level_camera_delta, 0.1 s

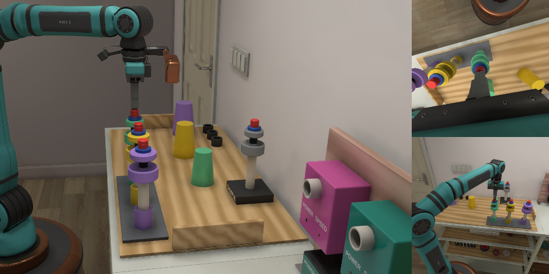R -187 350 1257, 0 100 1, -20 -1 98, 0. Base. Camera 1436, 1 33 94, 100 -4 0

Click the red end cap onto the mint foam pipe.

R500507500 B500500500
